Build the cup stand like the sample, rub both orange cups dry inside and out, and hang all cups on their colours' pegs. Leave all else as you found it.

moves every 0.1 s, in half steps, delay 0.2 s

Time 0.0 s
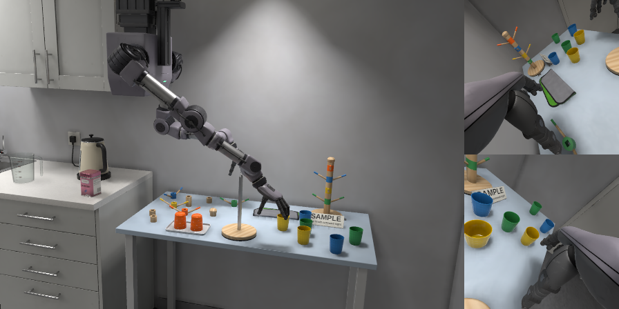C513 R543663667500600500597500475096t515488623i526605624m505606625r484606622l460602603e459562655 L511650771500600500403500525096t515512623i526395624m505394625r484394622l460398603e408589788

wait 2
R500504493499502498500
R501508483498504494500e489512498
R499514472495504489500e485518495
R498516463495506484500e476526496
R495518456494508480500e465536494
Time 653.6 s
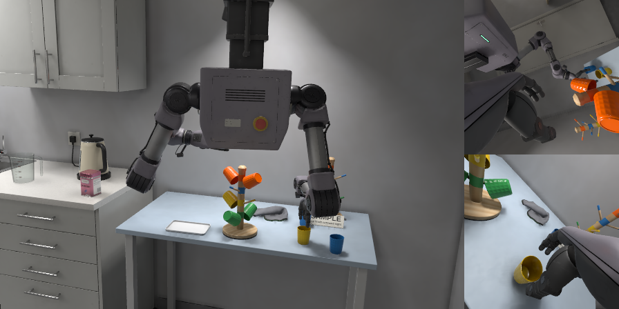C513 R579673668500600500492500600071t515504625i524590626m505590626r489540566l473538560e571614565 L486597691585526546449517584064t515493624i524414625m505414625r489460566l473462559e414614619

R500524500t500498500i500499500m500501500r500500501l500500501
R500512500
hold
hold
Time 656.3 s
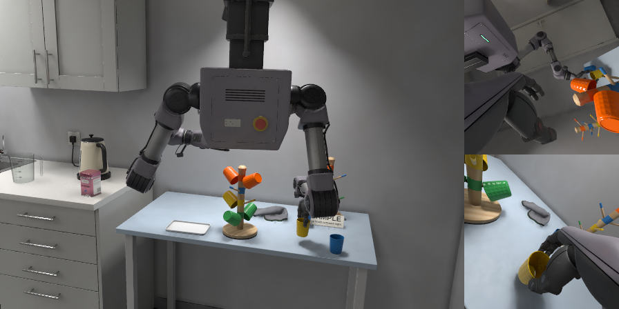C513 R575667670492600498495501600051t515512625i523578626m505578625r488541557l473539553e572614567 L486597691585526546449517584070t514496624i524411625m505411625r489460566l473462559e414614619

R440434532488508544500
R445446526487506539500
R459460517489502531500
R470472512493502522500
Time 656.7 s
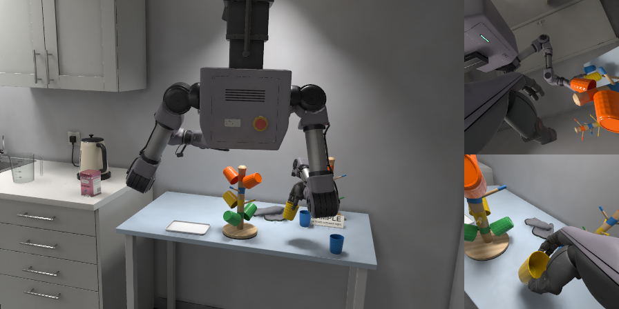C513 R563653676464593492499508600051t515512625i523578626m505578625r488542556l472539551e574618575 L486597691585526546449517584070t514496624i524411625m505411625r489460566l473462559e414614619

R485486507
hold
hold
hold
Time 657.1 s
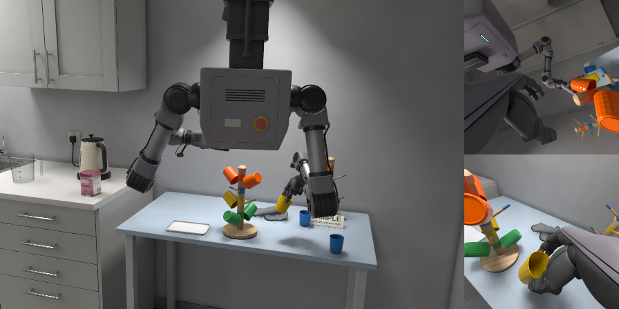C513 R558649677455589489499512599051t515512625i523578626m505578625r488542556l472539551e574619578 L486597691585526546449517584070t514496624i524411625m505411625r489460566l473462559e414614619

B500499500
B498496498
B495490496
B490482493
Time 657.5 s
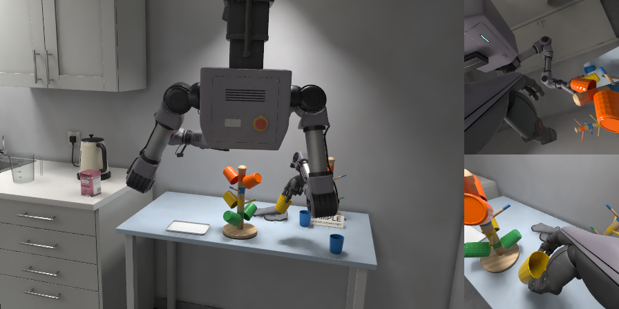C513 R559649677455589489499512599051t515512625i523578626m505578625r488542556l472539551e575619578 L487597691585526546449517585070t514496624i524411625m505411625r489460566l473462559e414614619

B486473489
B483465486
B480459484
B477454482
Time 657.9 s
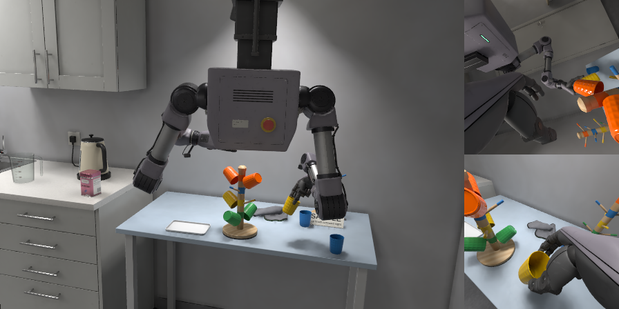C513 R571649670455589491502512599051t515512625i523578626m505578625r488542556l472539551e585619571 L500597686586526543452517586070t514496624i524411625m505411625r489460566l473462559e425614616

Rt502512499r500501500l500501500 B473449479
B471445477
B469440476
B468438475
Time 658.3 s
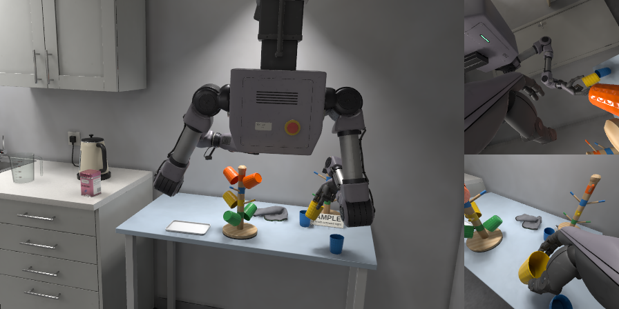C513 R596649655455589493508512599051t516512625i523578626m505578625r488543556l472540551e604619555 L526597675589526538457517589070t514496624i524411625m505411625r489460566l473462559e447614610

B466434474
B466434473
B466434473
B467436474
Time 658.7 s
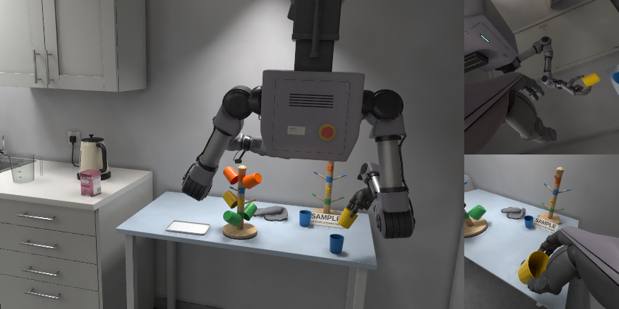C513 R627649634454589497515512598051t516512625i523578626m505578625r488543556l472540551e627619533 L558597659591526531464517592070t514496624i524411625m505411625r489460566l473462559e475614600

B468439476
B469440476
B471444477
B474448479
